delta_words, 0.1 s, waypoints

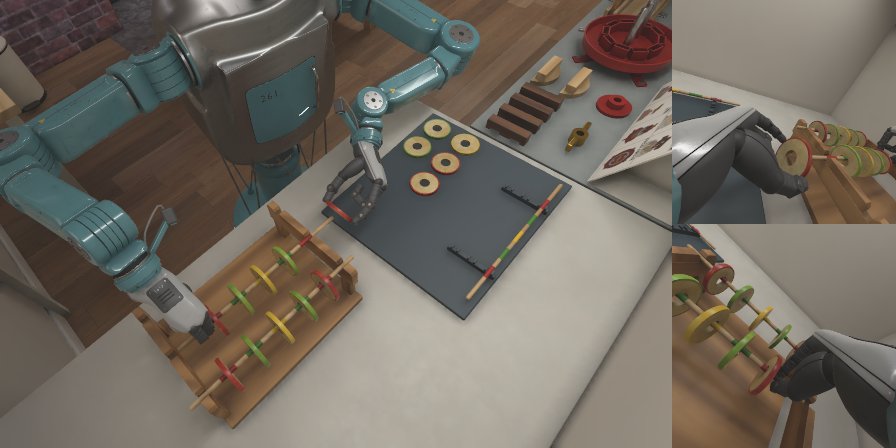R -260 638 236, 0 100 0, 71 0 -70, 0, tips 15 37 125, 16 55 126, 6 44 67. L -29 640 467, -65 39 -65, -71 0 70, 41, tips 15 -8 124, 15 -84 126, 7 -44 67. Base. Camera 742, -6 83 56, 100 7 0

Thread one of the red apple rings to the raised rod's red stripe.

R right 0 tipaway 0t501506498i501494498m500500500 L right 1 away 1 tipaway 1 ccw 1 tipright 1 close 15t500496500i500504500m500500500 B500500500
